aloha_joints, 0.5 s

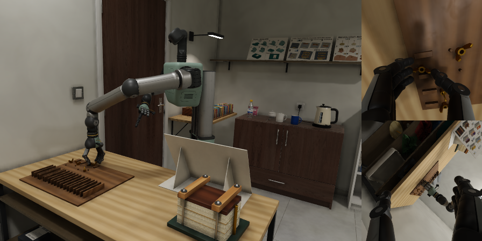R joints 113 128 -138 142 -48 13 3, 279 -223 201, 34 76 -56, -31 65 69, 126, tips 0 -76 145, 23 74 147, 0 74 147, -23 74 147. L joints 83 10 -118 58 -63 9 -12, 615 114 36, -1 2 -100, 90 44 0, 36, tips 0 28 145, 23 -24 147, 0 -26 147, -23 -24 147. Torso joints 815. Base. Camera 611 1604 592, -33 -92 -21, -94 33 4
[1.450, 0.166, -2.055, 1.005, -1.093, 0.153, -0.209, 0.29, 0.000, 0.028, 0.145, 0.023, -0.024, 0.147, 0.000, -0.026, 0.147, -0.023, -0.024, 0.147, 1.974, 2.235, -2.410, 2.481, -0.838, 0.231, 0.045, 1.00, 0.000, -0.076, 0.145, 0.023, 0.074, 0.147, 0.000, 0.074, 0.147, -0.023, 0.074, 0.147, 0.815, 0.000, 0.000, 0.000]

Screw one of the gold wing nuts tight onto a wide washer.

[1.472, 0.180, -2.043, 1.036, -1.112, 0.151, -0.199, 0.15, 0.000, 0.017, 0.142, 0.023, -0.018, 0.145, 0.000, -0.017, 0.144, -0.023, -0.018, 0.145, 1.974, 2.236, -2.409, 2.481, -0.838, 0.231, 0.045, 1.00, 0.000, -0.076, 0.145, 0.023, 0.074, 0.146, 0.000, 0.074, 0.147, -0.023, 0.074, 0.147, 0.815, 0.000, 0.000, 0.000]
